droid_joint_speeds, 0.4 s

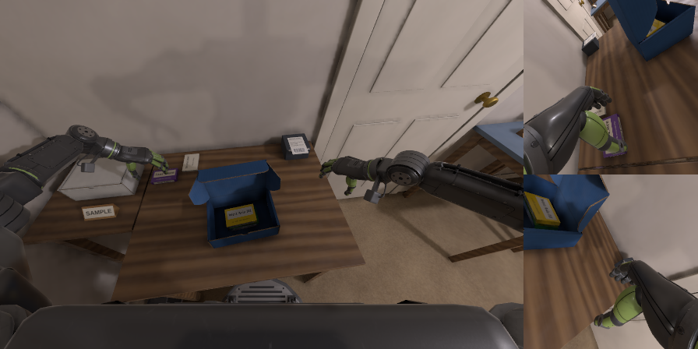R joints 64 75 -81 119 69 -37 2, 442 -251 919, 14 -2 -99, 70 71 8, 83, tips 15 -2 124, 21 96 125, 4 96 125, -13 96 121, -28 97 106. L joints 68 57 -79 50 124 -71 -89, 519 431 873, 0 0 -100, -34 94 0, 85, tips 15 3 124, 21 -97 125, 4 -97 125, -12 -97 122, -28 -98 106. Torso joints 450. Base. Head 0 52. Camera 97 1 1412, 61 0 -79, 0 -100 0

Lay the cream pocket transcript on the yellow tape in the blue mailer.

[0.00, 0.02, 0.00, 0.02, 0.00, 0.01, 0.00, 0.14, 0.000, 0.000, 0.000, 0.000, 0.000, 0.000, 0.000, 0.000, 0.000, 0.000, 0.000, 0.000, 0.000, 0.000, 0.000, 0.00, 0.03, 0.00, 0.06, -0.01, 0.02, 0.03, 0.12, 0.000, 0.000, 0.000, 0.000, 0.000, 0.000, 0.000, 0.000, 0.000, 0.000, 0.000, 0.000, 0.000, 0.000, 0.000, 0.000, 0.114, 0.088, -0.434, 0.00, 0.00]
